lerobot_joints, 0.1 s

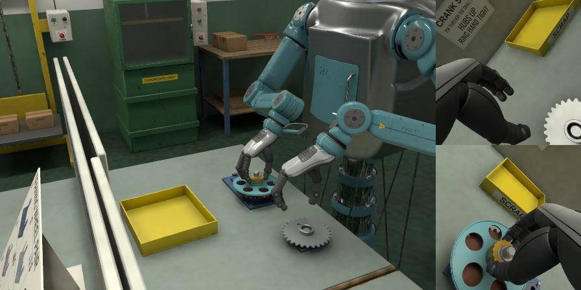R joints 40 8 -74 106 0 -99 75, 392 26 75, 0 0 -100, 100 -4 0, 34, tips 21 22 124, 20 72 125, 4 71 125. L joints 14 57 -19 127 42 -69 27, 424 284 143, 0 0 -100, -97 26 0, 52, tips 15 -13 124, 21 -80 126, 4 -81 125. Torso joints 358. Base. Camera 880 951 624, -34 -85 -39, -92 39 -3
{"right_j1.pos": 40.1, "right_j2.pos": 7.7, "right_j3.pos": -73.7, "right_j4.pos": 106.1, "right_j5.pos": -0.1, "right_j6.pos": -99.5, "right_j7.pos": 75.5, "right_grip.pos": 35, "right_thumb_x.pos": 21.2, "right_thumb_y.pos": 22.2, "right_thumb_z.pos": 124.2, "right_index_x.pos": 20.4, "right_index_y.pos": 71.6, "right_index_z.pos": 125.3, "right_middle_x.pos": 3.8, "right_middle_y.pos": 70.7, "right_middle_z.pos": 124.8, "left_j1.pos": 13.7, "left_j2.pos": 56.9, "left_j3.pos": -19.0, "left_j4.pos": 126.6, "left_j5.pos": 42.2, "left_j6.pos": -69.3, "left_j7.pos": 27.2, "left_grip.pos": 55, "left_thumb_x.pos": 15.4, "left_thumb_y.pos": -13.1, "left_thumb_z.pos": 124.4, "left_index_x.pos": 21.0, "left_index_y.pos": -80.4, "left_index_z.pos": 125.6, "left_middle_x.pos": 4.2, "left_middle_y.pos": -80.5, "left_middle_z.pos": 125.4, "t1.pos": 358.3, "forward.pos": 0.0, "left.pos": 0.0, "turn_left.pos": 0.0}

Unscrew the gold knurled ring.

{"right_j1.pos": 43.8, "right_j2.pos": 15.1, "right_j3.pos": -75.4, "right_j4.pos": 110.2, "right_j5.pos": 9.2, "right_j6.pos": -86.0, "right_j7.pos": 62.0, "right_grip.pos": 19, "right_thumb_x.pos": 16.0, "right_thumb_y.pos": 53.1, "right_thumb_z.pos": 113.2, "right_index_x.pos": 20.3, "right_index_y.pos": 49.6, "right_index_z.pos": 118.2, "right_middle_x.pos": 4.8, "right_middle_y.pos": 62.2, "right_middle_z.pos": 121.8, "left_j1.pos": 13.7, "left_j2.pos": 57.0, "left_j3.pos": -18.8, "left_j4.pos": 126.7, "left_j5.pos": 42.3, "left_j6.pos": -69.4, "left_j7.pos": 27.2, "left_grip.pos": 55, "left_thumb_x.pos": 15.4, "left_thumb_y.pos": -12.9, "left_thumb_z.pos": 124.4, "left_index_x.pos": 21.0, "left_index_y.pos": -81.1, "left_index_z.pos": 125.6, "left_middle_x.pos": 4.2, "left_middle_y.pos": -81.0, "left_middle_z.pos": 125.3, "t1.pos": 357.6, "forward.pos": -0.2, "left.pos": -0.2, "turn_left.pos": 0.0}
